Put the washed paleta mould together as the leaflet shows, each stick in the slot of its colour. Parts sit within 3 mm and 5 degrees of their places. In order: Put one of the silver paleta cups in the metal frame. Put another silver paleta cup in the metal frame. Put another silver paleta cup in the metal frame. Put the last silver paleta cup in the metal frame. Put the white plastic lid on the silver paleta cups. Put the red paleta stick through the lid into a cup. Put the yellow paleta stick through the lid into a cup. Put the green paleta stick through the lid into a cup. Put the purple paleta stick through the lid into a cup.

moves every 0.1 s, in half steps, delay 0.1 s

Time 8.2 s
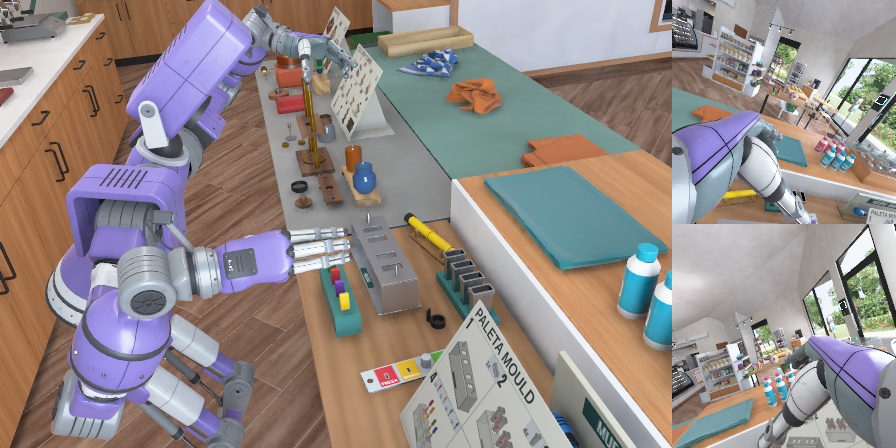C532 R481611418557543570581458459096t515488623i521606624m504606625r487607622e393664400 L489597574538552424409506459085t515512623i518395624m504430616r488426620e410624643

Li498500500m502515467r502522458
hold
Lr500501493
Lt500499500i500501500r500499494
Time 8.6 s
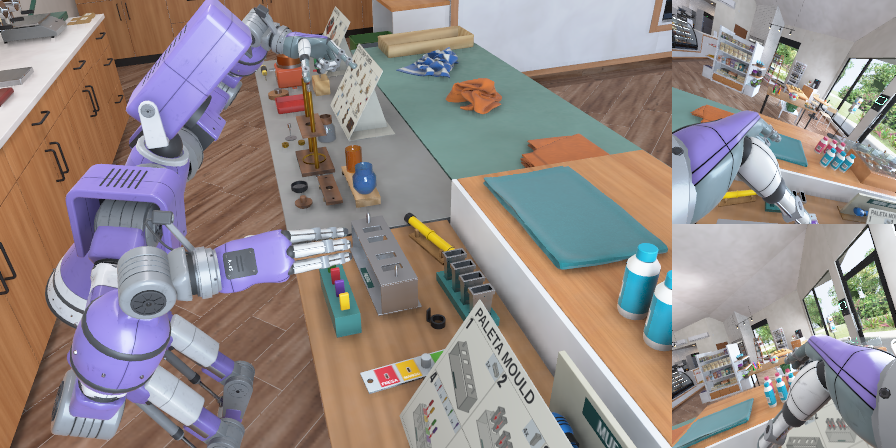C532 R481611418557543570581458459096t515488623i521606624m504606625r487607622e393664400 L489597574538552424409506459072t515512623i516395624m506456575r490461572e410624643

L503496496504504503500t500494501i500507501
L509486493508508503500t500488501i500511501e415384490
L519488493511512504500t500485501i500514501e439380476
L533504487517518507500t500487500i500514500e488408474
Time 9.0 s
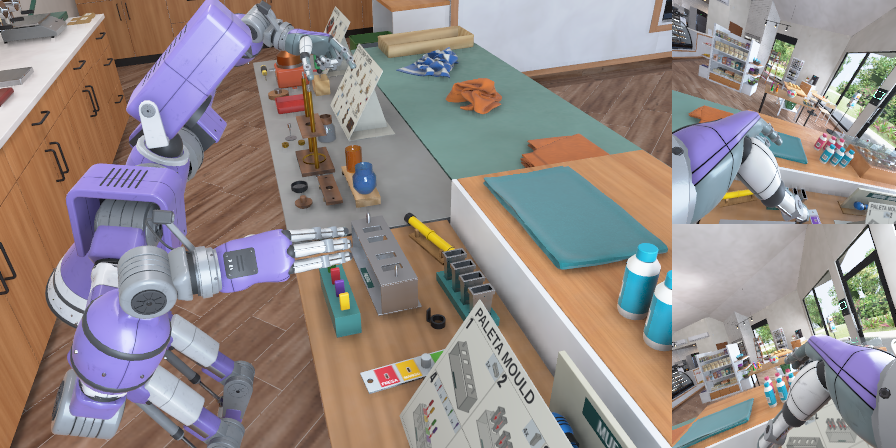C532 R481611418557543570581458459096t515488623i521606624m504606625r487607622e393664400 L490597574535555424408506462062t515506624i516402625m506456574r490460566e401612642

L541522483523524508500t500487500i500513500e524434478
L544534481525528506500t500486500i500513500e540446478
L542540481525528506500t500496500i500504500
L540542478526528504500t500487499i500513499m500500498r500500499
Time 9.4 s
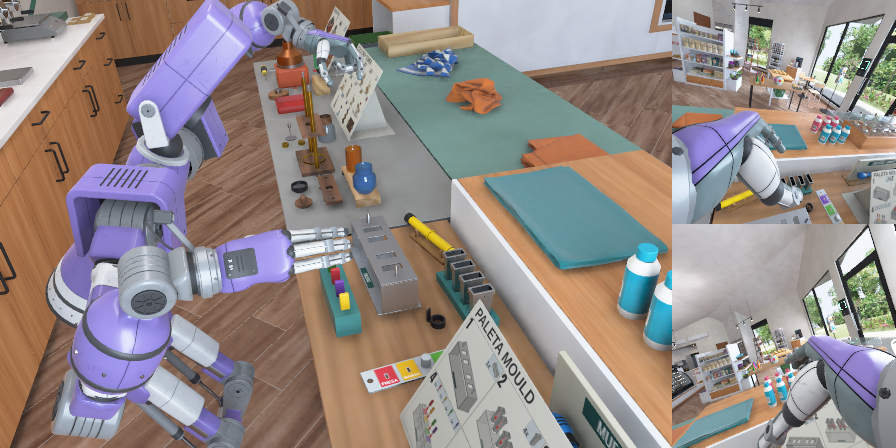C532 R481611418557543570581458459096t515488623i521606624m504606625r487607622e393664400 L498601570519568430402505478036t515489624i516419625m506456574r490460566e404595637

L542546479528528503500t500499500i500502500m500500499r501500500
L542548479528528501500t500497500i500503500m500500501r500500501
L540550478528528501500t500496500i500505500m500500501r500500501
L540552478527528498500t501481496i502520495m500500498r500500498
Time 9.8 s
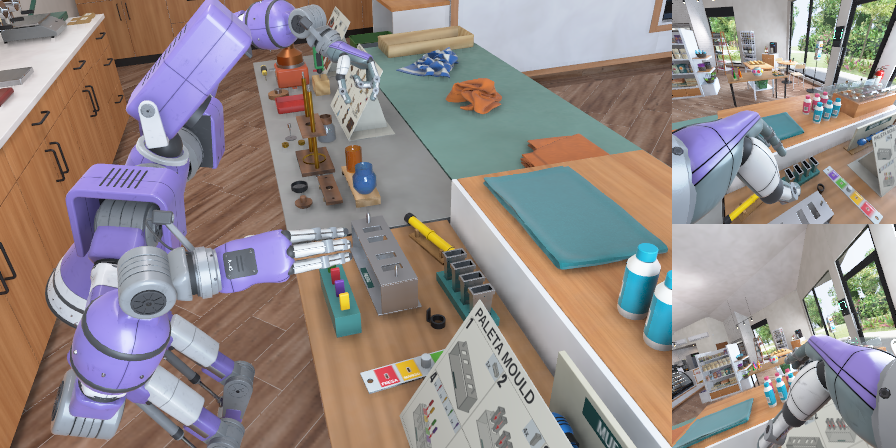C532 R481611418557543570581458459096t515488623i521606624m504606625r487607622e393664400 L507613566502584445400504503027t515483624i516426625m506456574r490460566e415588631

L540552478527526496500t500499500i500499500m500501500r500500499
L540554480527526496500i499493501m500500501
L538554478525528494500t499509502r500500501
L538556478526528492500
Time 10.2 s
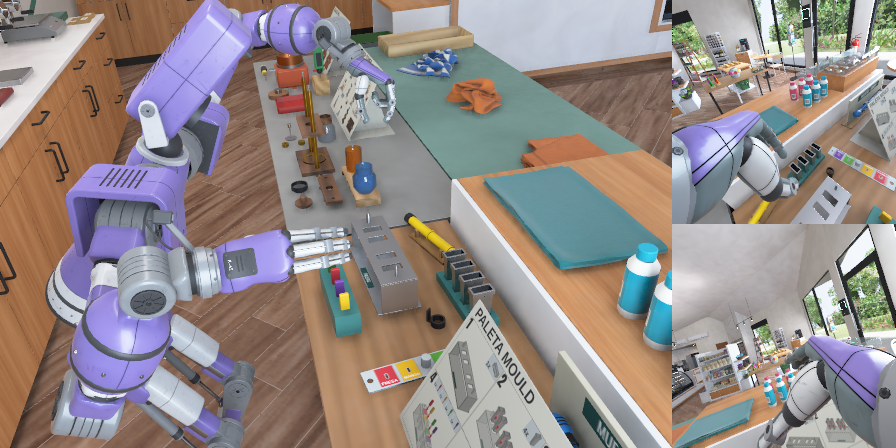C532 R481611418557543570581458459096t515488623i521606624m504606625r487607622e393664400 L515624562494593464403503525021t515478624i516428625m506457574r490460565e428584624

L538556478526528490500
L536556478526526490500
L536558478526526488500
L536558478525528486500
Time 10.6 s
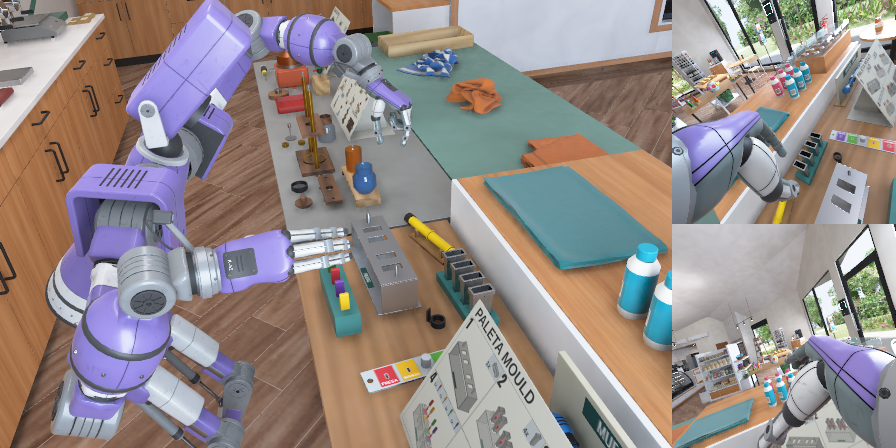C532 R481611418557543570581458459096t515488623i521606624m504606625r487607622e393664400 L523637558495599484411502545024t515480625i515427625m506456575r490460566e440584617

L536558480523528486500
L536560480523526484500e542524477
L534560479521526483500e543536485
L534562479521528483500e542546489
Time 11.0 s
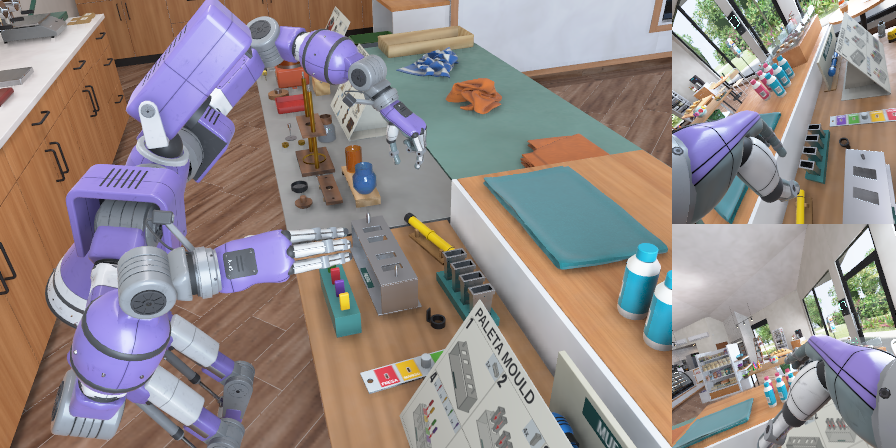C532 R481611418557543570581458459096t515488623i521606624m504606625r487607622e393664400 L531650554504600502422502563024t515480625i515427625m506456575r490460566e450588611

L536562480519528481500e540548489
L534564479520528479500e537548488
L534562479518528477500e532548489
L534566481518528477500e530554491
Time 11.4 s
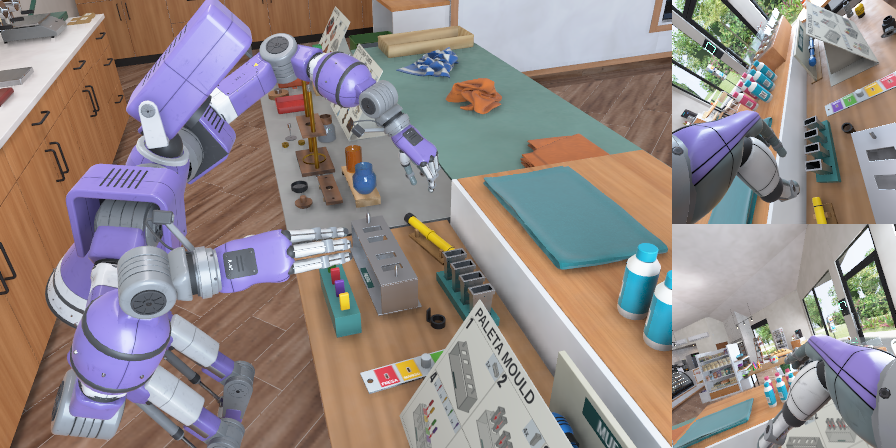C532 R481611418557543570581458459096t515488623i521606624m504606625r487607622e393664400 L538661550518598513435501576024t515480625i515427625m506456575r490460566e459598608

L531566483516526478500e528552489
L534568481514528476500
L534568481513528474500
L533570483513526474500
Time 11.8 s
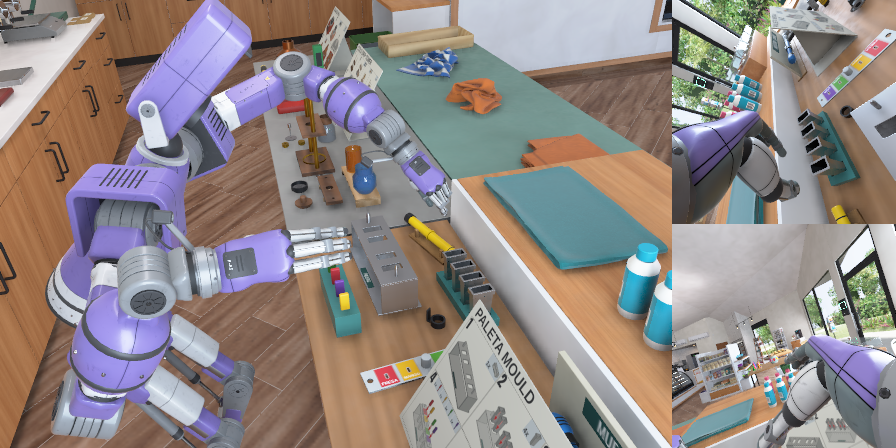C532 R481611418557543570581458459096t515488623i521606624m504606625r487607622e393664400 L547677546540590519455501589024t515480625i515427625m506456575r490460566e465609605

L533572483511528473500
L531572485508526475500e519560483
L524566490505520481500e514566490
L515554494504512489500e504560499
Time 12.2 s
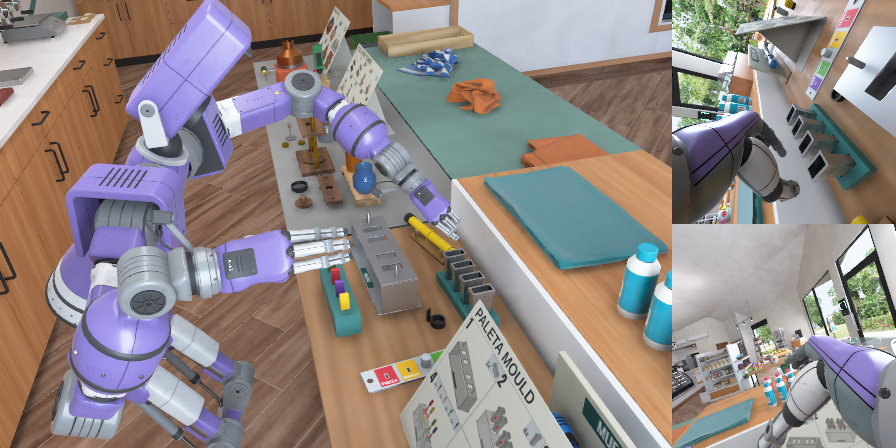C532 R481611418557543570581458459096t515488623i521606624m504606625r487607622e393664400 L555692542559579516473500596024t515480625i515427625m506456575r490460566e470619601

L508534499501506494500
L504512501
hold
hold
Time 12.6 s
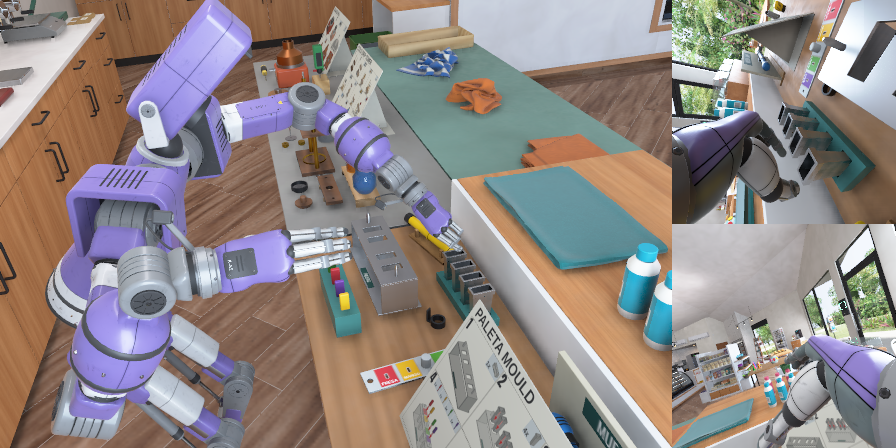C532 R481611418557543570581458459096t515488623i521606624m504606625r487607622e393664400 L557698542563577514477500597024t515480625i515427625m506456575r490460566e471627600

L498510500503500494500
L498518500504500490500
L500524500502500490500
L502528502501500492500e495532503
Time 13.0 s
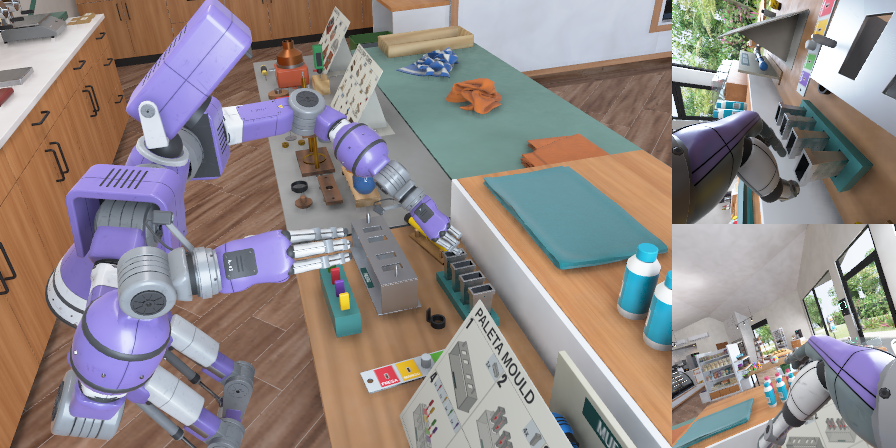C532 R481611418557543570581458459096t515488623i521606624m504606625r487607622e393664400 L556701541566574515477500597024t515480625i515427625m506456575r490460566e470631601

L500530500e501516494
L500526498e504508490
L500518500e503504492
Le500500498
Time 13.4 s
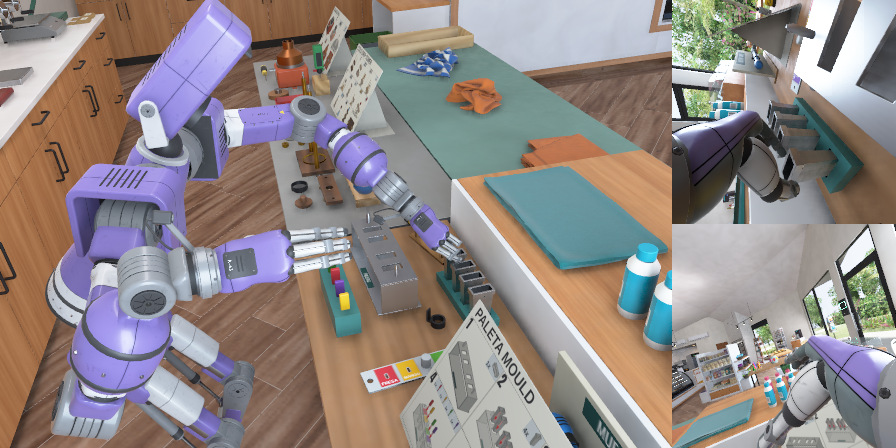C532 R481611418557543570581458459096t515488623i521606624m504606625r487607622e393664400 L557706542568572516478500597024t515480625i515427625m506456575r490460566e470636601

hold
Lt500496500i500502500
Lt500493500i500504500
Li500504500
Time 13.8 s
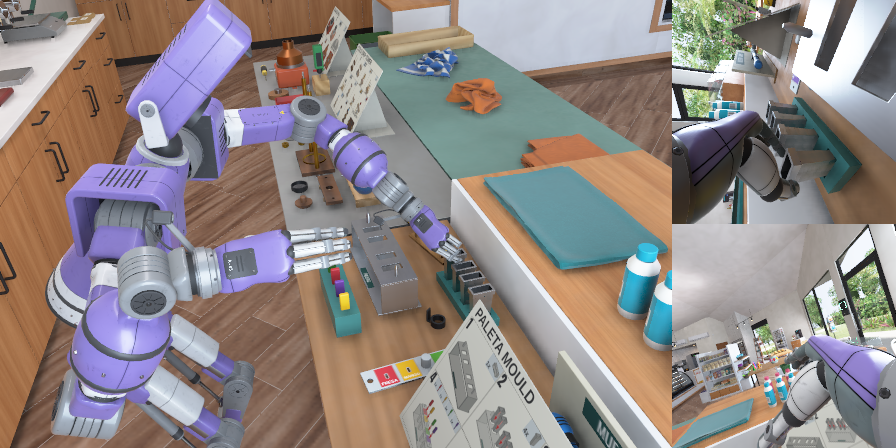C532 R481611418557543570581458459096t515488623i521606624m504606625r487607622e393664400 L557707542568572516478500597022t515478625i515427625m506456575r490460566e470636600

L500500500t500495500i500504500
Li500504500
Li500501500
Lt500494499i500505499m500500498r500500499
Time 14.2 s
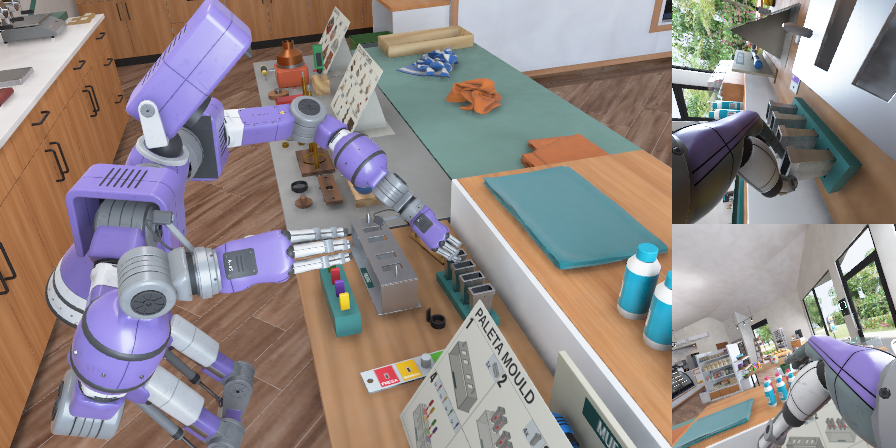C532 R481611418557543570581458459096t515488623i521606624m504606625r487607622e393664400 L557707542568572516478500597014t515473625i515431625m506456575r490460566e470636600

Lt501491498i501508498m500500497r500500497
Lm500500497
Lt501492498i501508498m500500497r500500497
Lm500500497r500500497
Lm500500497
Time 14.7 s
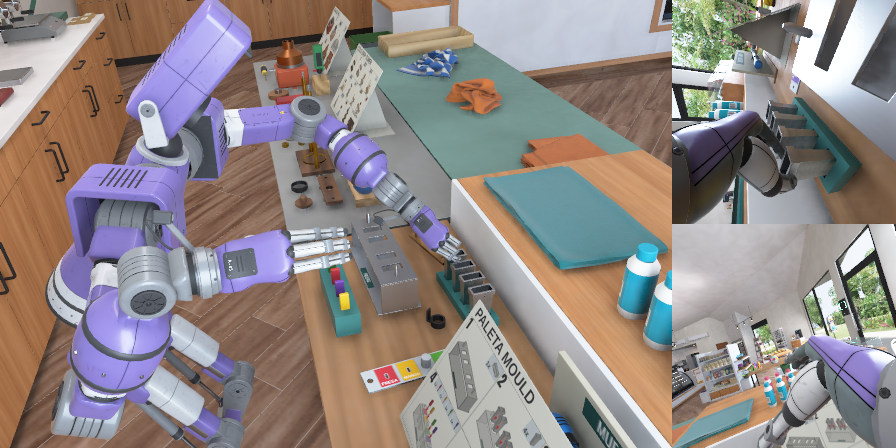C532 R481611418557543570581458459096t515488623i521606624m504606625r487607622e393664400 L557707542568572516478500597012t515471624i515433625m506456571r490460562e470636600

Lm500500497r500500497
L500496500
L500480500m500500497r500499497
L500460500t500493499i500507499m500500497
L499446504
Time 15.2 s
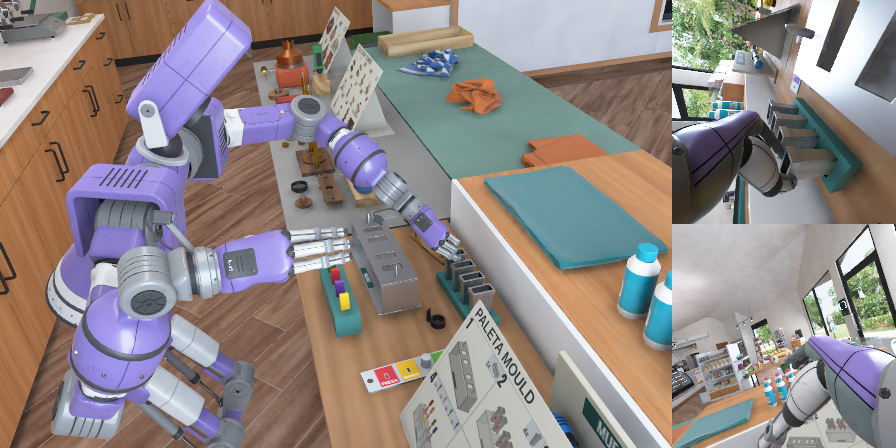C532 R481611418557543570581458459096t515488623i521606624m504606625r487607622e393664400 L557705542568572516478500597012t515471624i515433625m506456567r490459559e470634601

L496446511i501506499m500499499r500499499
L486448532t500494498r500499500
L474450557t500496499i501505499m500500501r500499501
L459456574t500497499i500503499m500500502r500500502
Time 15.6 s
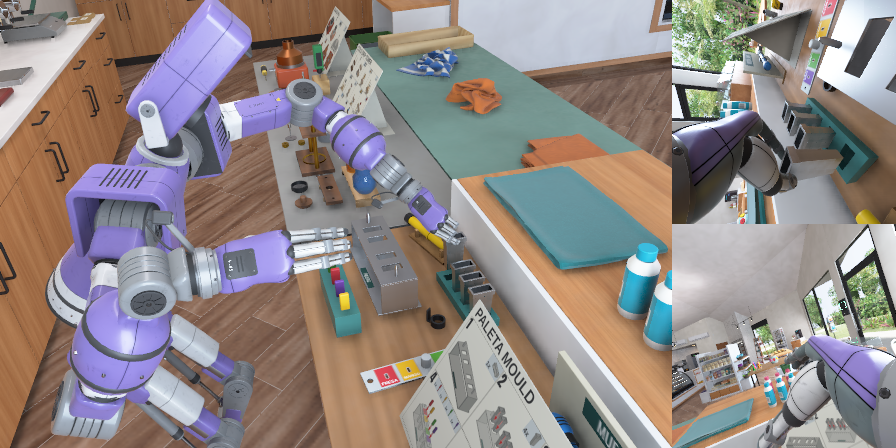C532 R481611418557543570581458459096t515488623i521606624m504606625r487607622e393664400 L555694545568572516478500597012t515471625i515432625m506456564r490458557e469624604

L448460580t500495499i500505499m500501503r500501502
L436462576i501506499m500500501
L429464571t500493498
L418468565500502500500i501507498r500499499
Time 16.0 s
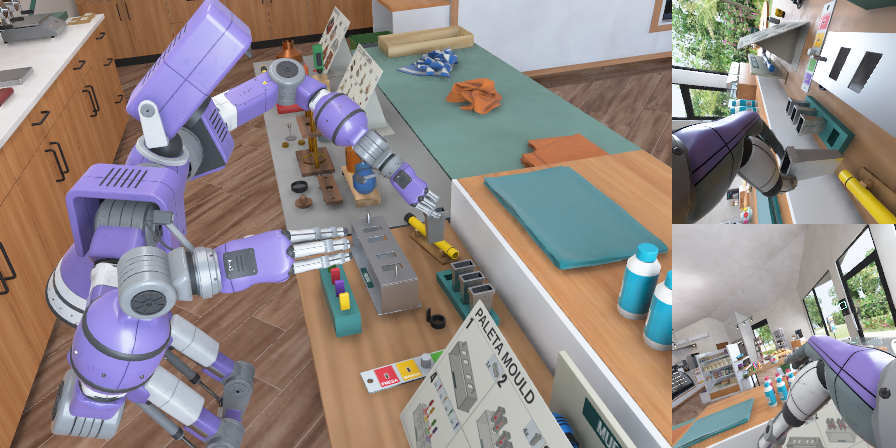C532 R481611418557543570581458459096t515488623i521606624m504606625r487607622e393664400 L545685561568572515478500597012t515472625i515432625m506456567r490459559e457614618

L410472554m500500499
L406476541
L404482530
L406494519
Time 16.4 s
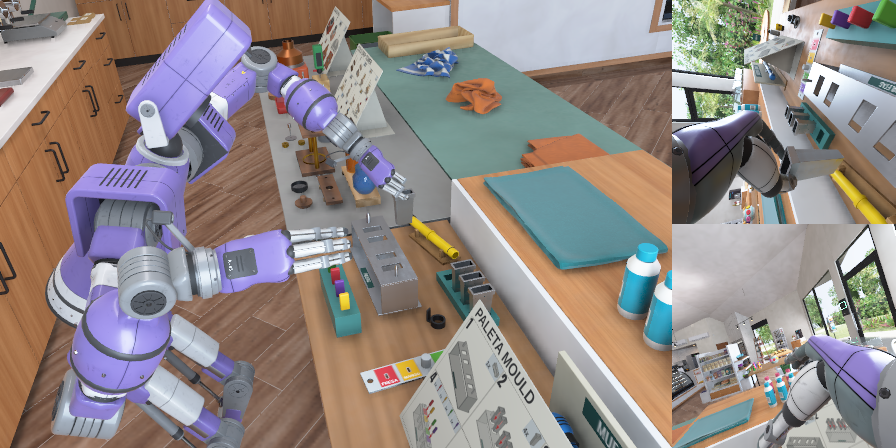C532 R481611418557543570581458459096t515488623i521606624m504606625r487607622e393664400 L526678573569571515479501598012t515472624i515433625m507456566r490458558e438610632

L417504508
L445514503502502502500
L474522500
L490518498
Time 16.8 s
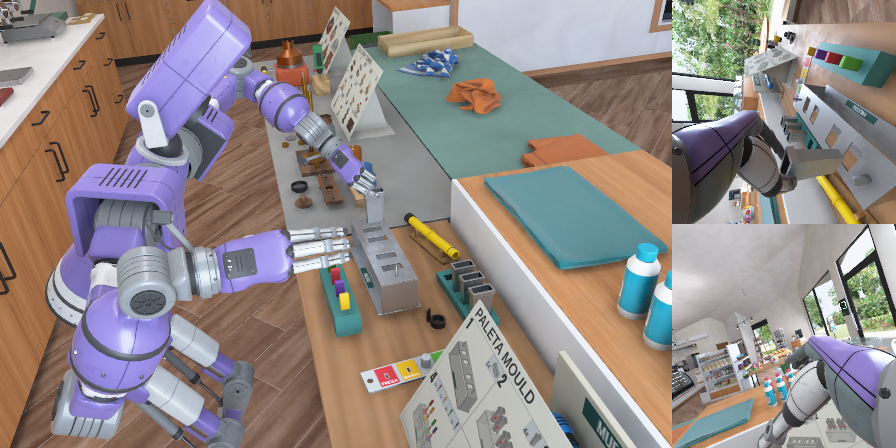C532 R481611418557543570581458459096t515488623i521606624m504606625r487607622e393664400 L510678576569571514479501598012t515472624i515433625m507456566r490458558e422617640

L498508500
hold
hold
L498512502496500501500
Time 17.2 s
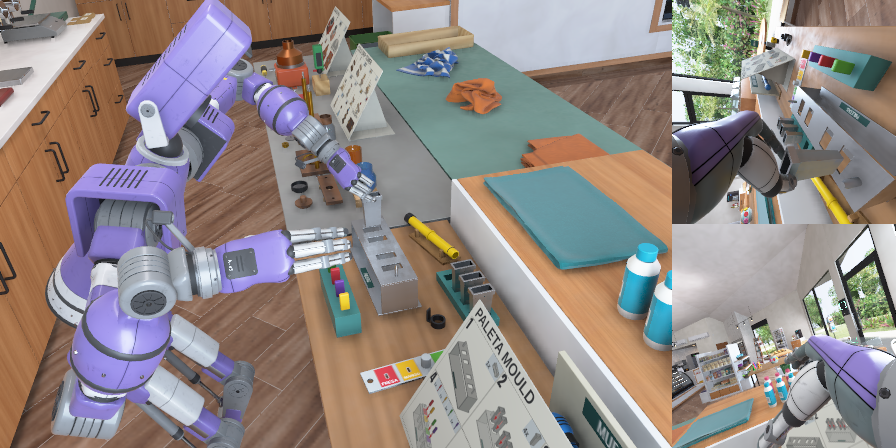C532 R481611418557543570581458459096t515488623i521606624m504606625r487607622e393664400 L508680576568572514479500598012t515472624i515433625m507456566r490458558e422618640

L497526504492500501500
L497538504494500501500
L500544502
L500552500
